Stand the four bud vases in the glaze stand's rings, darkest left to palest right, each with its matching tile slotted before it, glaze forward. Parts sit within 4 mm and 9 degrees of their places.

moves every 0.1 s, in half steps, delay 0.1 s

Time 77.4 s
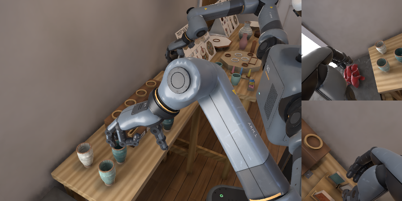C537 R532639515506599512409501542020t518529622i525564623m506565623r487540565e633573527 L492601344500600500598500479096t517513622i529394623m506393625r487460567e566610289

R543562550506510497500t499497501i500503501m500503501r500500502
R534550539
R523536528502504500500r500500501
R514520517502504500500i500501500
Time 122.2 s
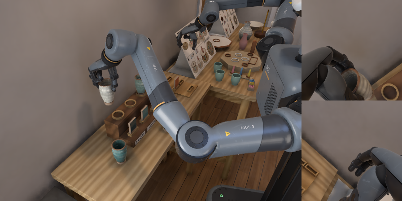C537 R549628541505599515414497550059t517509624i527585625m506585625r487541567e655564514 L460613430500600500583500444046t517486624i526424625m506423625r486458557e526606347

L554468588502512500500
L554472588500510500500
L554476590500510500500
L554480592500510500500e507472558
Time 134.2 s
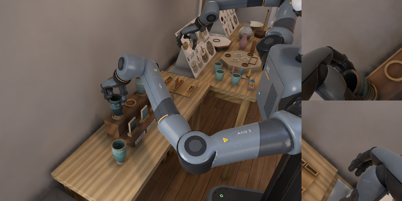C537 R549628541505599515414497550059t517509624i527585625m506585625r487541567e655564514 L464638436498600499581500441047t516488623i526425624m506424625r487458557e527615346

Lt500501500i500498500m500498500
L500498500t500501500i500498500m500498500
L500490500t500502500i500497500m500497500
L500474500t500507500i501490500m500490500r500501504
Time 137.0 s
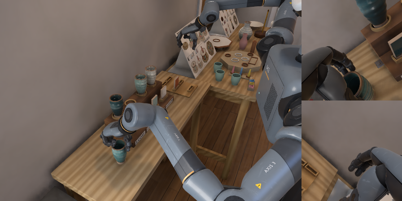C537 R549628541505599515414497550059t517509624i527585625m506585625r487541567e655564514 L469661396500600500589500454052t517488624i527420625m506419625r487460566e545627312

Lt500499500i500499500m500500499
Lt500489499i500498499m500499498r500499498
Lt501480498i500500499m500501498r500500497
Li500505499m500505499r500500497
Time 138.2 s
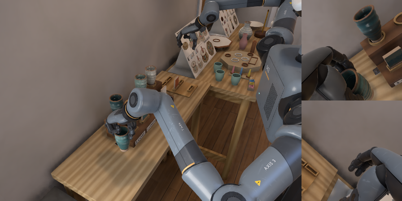C537 R549628541505599515414497550059t517509624i527585625m506585625r487541567e655564514 L476645403500600500587500451046t517486624i526424625m506422625r487459558e540622316

L539446577500508500500r500499499e466478545
L532450584500510500500
L522454588500510498500
L512458591502510498500
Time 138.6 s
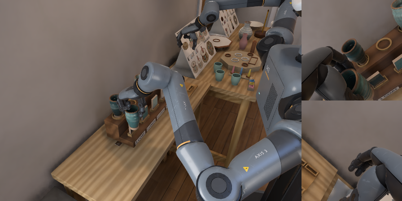C537 R549628541505599515414497550059t517509624i527585625m506585625r487541567e655564514 L484633420500600500584500445046t517486624i526424625m506422625r487458557e532618328

L502462592502510500500
L494468593500510502500
L480478594500510502500
L470492589502510500500
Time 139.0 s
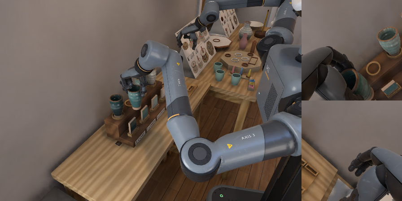C537 R549628541505599515414497550059t517509624i527585625m506585625r487541567e655564514 L484626441500600500579500439046t517486624i526424625m506422625r487458557e527612347

L464514571502508500500
L466534551502506502500
L478536528
L491530509
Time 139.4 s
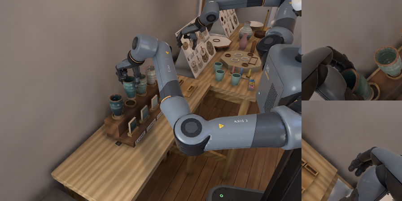C537 R549628542505599515414497550059t517509624i527585625m506585625r487541567e655564514 L477630456501600500576499435046t517486624i526424625m506422625r487458557e526611359

L498518498
hold
hold
hold
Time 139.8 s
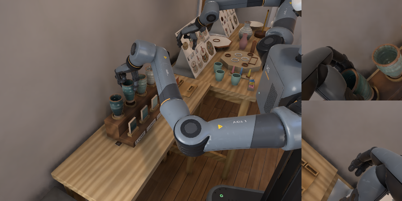C537 R549628541505599515414497550059t517509624i527585625m506585625r487541567e655564514 L476633456500600501576500435046t517486624i526424625m506422625r487458557e527613359

L500500498500500502500
L502504498500500504500
L504508498501500506500
L504510498
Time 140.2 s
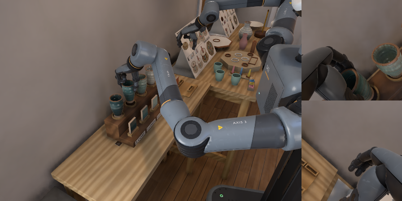C537 R549628541505599515414497550059t517509624i527585625m506585625r487541567e655564514 L476634456497600501576503435046t517486624i526424625m506422625r487458557e527614358

L502510498
L500508500
L500508500
L502508500
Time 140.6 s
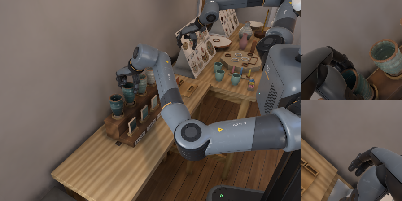C537 R549628541505599515414497550059t517509624i527585625m506585625r487541567e655564514 L476637456497600501576503435046t517486624i526424625m506422625r487458557e527615357

L502508500
L500506500
hold
hold
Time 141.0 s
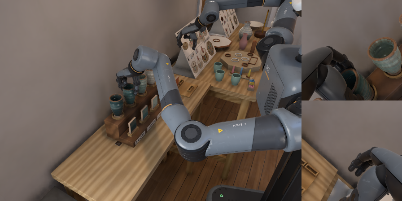C537 R549628541505599515414497550059t517509624i527585625m506585625r487541567e655564514 L477638456497600501576503435046t517486624i526424625m506422625r487458557e527616357

L500502500t502487499i499506499m500506499
L500504500t500496500i500502500m500502500
Lt500501500i500499500m500499500
Lt500501500i500498500m500498500
L500500498t500501500i500498500m500498500
L500490498t500502500i500498500m500498500
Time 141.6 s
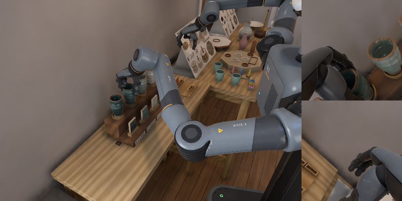C537 R549628541505599515414497550059t517509624i527585625m506585625r487541567e655564514 L477638456497600501576503435051t517488624i526422625m506420625r487458557e527616357

L500472500t500506500i501493500m500495500r500501502
L502456498t500510500i501488500m500490500r500501505e494474501
L509438485t500514500i501484500m500485500r500502506e493468489
L515426469i501487500m500488500r500501506
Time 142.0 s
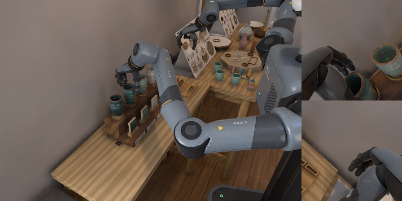C537 R549628541505599515414497550059t517509624i527585625m506585625r487541567e655564514 L477629454497600501576503435073t517499624i528409625m506409625r487459562e526611356

L525436446r500500504
L534454427r500500503
L537468418500500500500
L539474416
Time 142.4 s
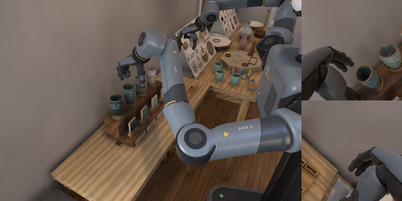C537 R549628541505599515414497550059t517509624i527585625m506585625r487541567e655564514 L483619442496600501576504435085t517504624i528402625m506403625r487460566e526610348

L537476422
L532480433
L524486450
L515490467e509494469
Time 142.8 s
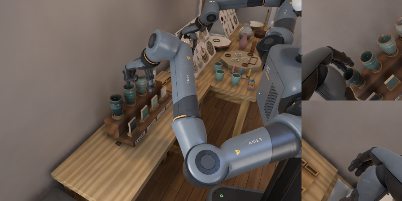C537 R549628541505599515414497550059t517509624i527585625m506585625r487541567e655564514 L491614425496600502576504435086t517504624i528402625m506403625r487460566e530611331

L509496483
hold
hold
hold
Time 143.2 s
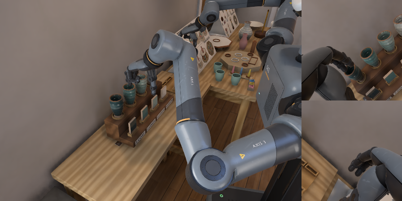C537 R549628541505599515414497550059t517509624i527585625m506585625r487541567e655564514 L492613423497600501576503435086t517504624i528402625m506403625r487460566e531610329

L500500498
L500500498
hold
hold
